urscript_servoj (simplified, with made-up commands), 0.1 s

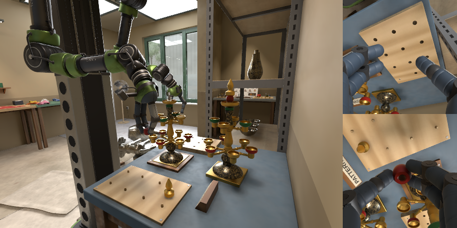R joints -18 -13 105 -27 -61 -137, 418 -163 186, 0 0 -100, -95 32 0, 15, tips 0 -16 145, 12 16 146, -12 16 147. L joints -3 -33 114 -36 -57 -100, 305 240 168, 18 -10 -98, 51 86 0, 40, tips 0 29 145, 12 -28 147, -12 -28 146. Torso joints 829. Base. Camera 748 -556 333, -51 84 -19, 86 51 -3
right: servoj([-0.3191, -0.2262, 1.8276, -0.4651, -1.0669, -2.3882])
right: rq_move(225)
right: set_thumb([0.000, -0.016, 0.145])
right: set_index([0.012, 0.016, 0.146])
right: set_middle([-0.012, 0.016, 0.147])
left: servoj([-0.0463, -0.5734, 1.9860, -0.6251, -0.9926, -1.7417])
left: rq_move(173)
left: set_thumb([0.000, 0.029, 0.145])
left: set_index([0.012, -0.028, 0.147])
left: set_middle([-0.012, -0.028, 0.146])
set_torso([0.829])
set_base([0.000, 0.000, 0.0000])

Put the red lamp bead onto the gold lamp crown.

right: servoj([-0.4397, -0.1982, 1.9716, -0.4392, -1.2392, -2.4497])
right: rq_move(255)
right: set_thumb([0.000, -0.006, 0.141])
right: set_index([0.012, 0.008, 0.144])
right: set_middle([-0.012, 0.008, 0.144])
left: servoj([-0.0457, -0.5733, 1.9860, -0.6243, -0.9923, -1.7425])
left: set_index([0.012, -0.029, 0.147])
set_base([0.000, 0.000, -0.0001])
